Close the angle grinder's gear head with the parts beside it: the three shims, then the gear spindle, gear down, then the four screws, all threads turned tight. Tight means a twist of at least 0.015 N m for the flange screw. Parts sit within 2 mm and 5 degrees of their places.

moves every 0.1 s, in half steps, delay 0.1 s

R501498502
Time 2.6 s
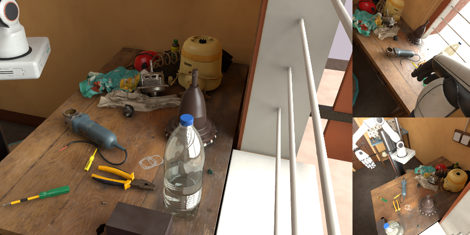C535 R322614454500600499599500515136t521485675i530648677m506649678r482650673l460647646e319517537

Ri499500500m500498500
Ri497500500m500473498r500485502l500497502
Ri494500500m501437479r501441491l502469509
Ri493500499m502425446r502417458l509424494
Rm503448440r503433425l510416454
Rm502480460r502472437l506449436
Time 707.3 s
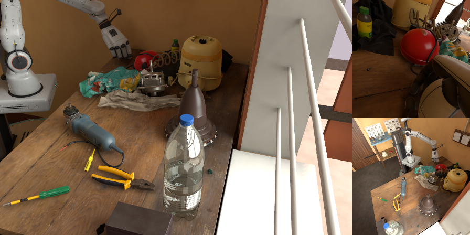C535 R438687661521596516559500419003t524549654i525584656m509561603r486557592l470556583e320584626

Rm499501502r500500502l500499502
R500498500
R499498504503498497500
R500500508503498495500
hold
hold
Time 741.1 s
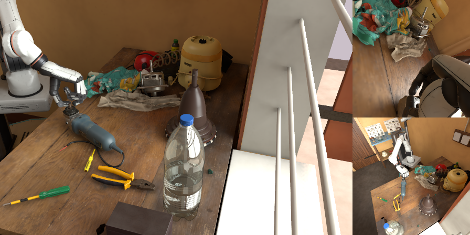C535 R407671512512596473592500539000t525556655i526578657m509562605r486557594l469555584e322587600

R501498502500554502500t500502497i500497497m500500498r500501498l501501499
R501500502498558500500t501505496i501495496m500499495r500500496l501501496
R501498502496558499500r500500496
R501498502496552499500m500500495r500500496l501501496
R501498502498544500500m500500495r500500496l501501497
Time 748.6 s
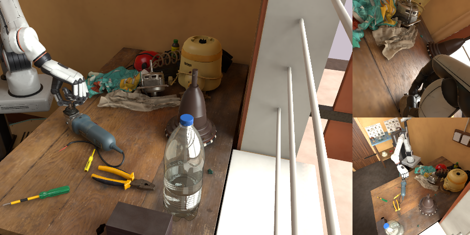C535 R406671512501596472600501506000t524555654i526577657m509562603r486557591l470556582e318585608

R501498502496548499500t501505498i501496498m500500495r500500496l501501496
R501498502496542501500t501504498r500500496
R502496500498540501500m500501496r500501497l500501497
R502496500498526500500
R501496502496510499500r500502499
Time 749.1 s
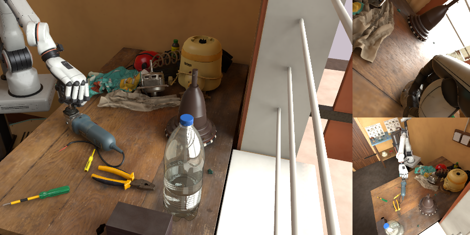C535 R406672512489596474593501464000t524556654i527576657m510562596r486557586l470557577e317584613

hold
R500496500r499501499
Rt501503499i500498499r499501498
Rr500501499
Rt500502499i500499499
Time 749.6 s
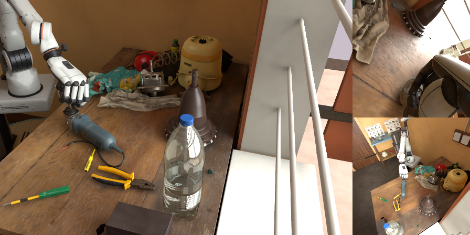C535 R406672512489596473593500463000t524556655i526576657m510563595r486559584l469557576e316584613

R500496500500498500500t500501500i500500499r500500501
R500496500500490500500t500499500i500501500r500499501
R498498501500474500500t500498500i500502500
R498498501500462500500t500498500
R498500501502458499500i500503500m500500502r500500502l500500502
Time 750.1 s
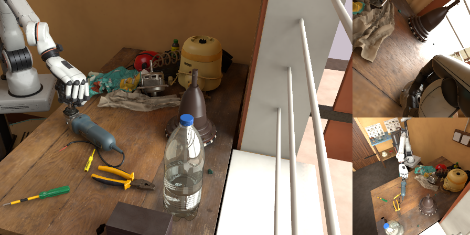C535 R406671512493595471598500479000t524554655i526578657m510563595r486558585l469557576e316584612

R498500501502452499500m500498505r500500503l501498503
R498502501502448500500m500498506r500501505l501498504
R498500500502442499500m499498505r500500503l501498504
R496502499504436499500m499500503r500500503l500500503
R496502499504444499500m500501503r500500503l500500502
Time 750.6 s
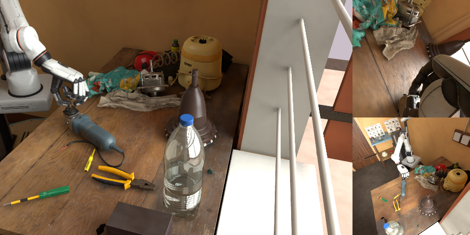C535 R407671512509595471595500531000t524553655i526580657m509560602r486558590l470555582e321586602

R498502500504472501500i499500500r500499502l500501502
Rm500501503r500499502
R500500502
R500500502502500500500
hold
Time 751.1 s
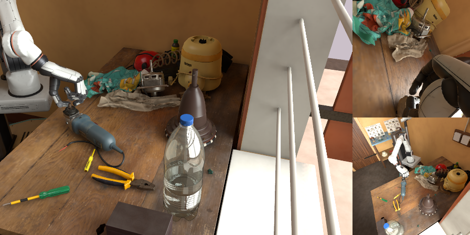C535 R407671512512596474590500543000t524553655i526581657m509561605r486557593l469556584e322587598

R500500502
Rt500505500i501495500
R500500502500502500500
R501498502500516500500i501494500
R501498502500544500500t500500499i500498499
R502498500498560500500t500502498i500497498m500500498r500500499l501500499
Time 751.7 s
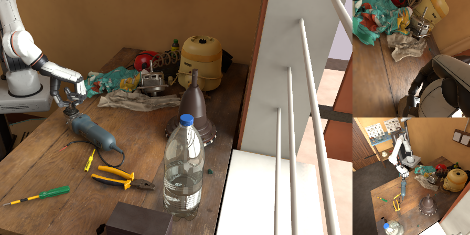C535 R407671512510596473594500534000t525556655i527577658m509562605r486557593l469556584e321586602

R501500502498560501500t500504497i500497497m500500496r500500496l501501496
R501498502498554501500m500500495
R501498502496550499500m500500495r500500496l500500496
R502496500496544499500t501504499m500500495r499501496l500501497
R502496500496540499500
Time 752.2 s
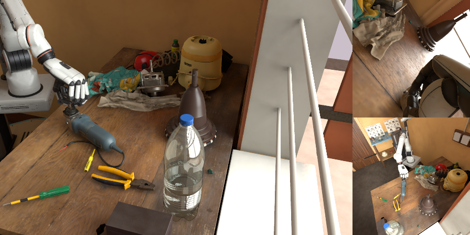C535 R406672512494596473598501482000t524556654i526577656m509562599r486557588l470556579e317584611

R502496500496536499500
R502496500498520500500
Rm500501499r500501498l501500499
R500496500498500501500
hold
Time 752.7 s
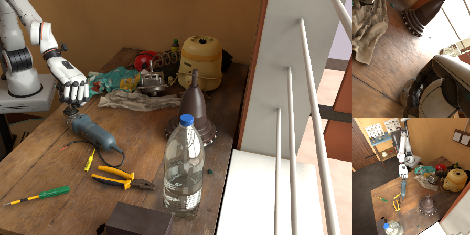C535 R406672512489596474592500462000t524556654i526577657m509562596r486559585l470558577e316584613

hold
R500496500500498500500t501502499i500498499
R500496500500494500500t500501500i500499500
R500496500500480500500t500499500i500501500
R498498500500466500500t500498500i500502500
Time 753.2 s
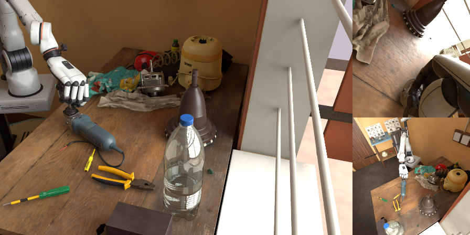C535 R406671512490596473594501466000t524556655i526577657m509563596r486559585l470558577e316584613

R498498500500460500500i500503499
R498500501502454499500
R498502501502450499500m500500503r500500503l500499502
R498500500502446499500r500497505l499500504
R498500501502440499500m500500503r500497505
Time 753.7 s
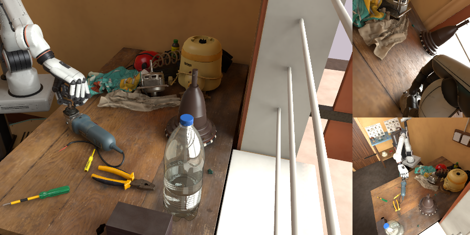C535 R407671512502595470600500508000t524554655i526580656m509563597r486558587l469557578e319585606

R496500501502442499500t501499500m499500503r500499504l500500502
R498502500504466501500m499500503r500500503l501500502
R500502500504490501500m500500503
Rm500500503r500501502l501500502
R498498501t499500500m500500503l500499501
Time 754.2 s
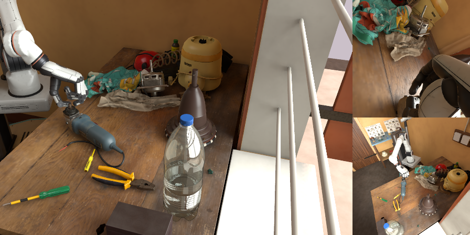C535 R407671512512596473592500539000t525553655i526580656m509562602r486556592l469557582e322587599

Rm500500503l500499501
hold
Rm500500501l501499501
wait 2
R498498501500502500500t500504500i500497500
R498498501500508500500t500505500i500496500
R500498500500530500500i500495500
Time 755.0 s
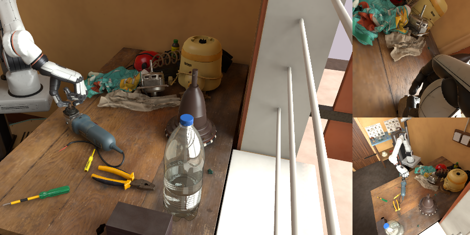C535 R406671512511596473593500536000t524556655i526578657m509562605r486557594l470556584e322587600

R504498501498552501500t500499500i500499500
R503500503498558501500t500502498i500498498m500500499r500500499l500500499
R501500502498556500500t501503498i501497498m500500496r500500496l500501497
R501498502498552500500m500500495l501501496
R501498502496546499500t501504498i501496498m500500495r500500496l501501496
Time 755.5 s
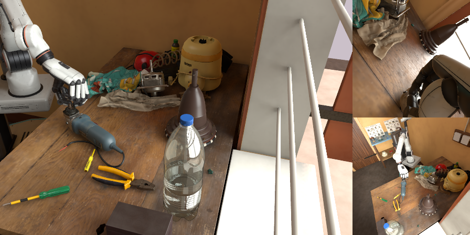C535 R406671512496596473599501486000t524556654i526578657m509562601r486557590l470556581e317585610

R501498502496542501500m500500496r500500496l501501497
R502498500498538501500t501505498i501495498m500500496r500500496l500501497
R501498502498522500500i501494497m500500496r500501496l500501497
Rm500500496r500501496l500501497
Rm500500496r500501496l500501497
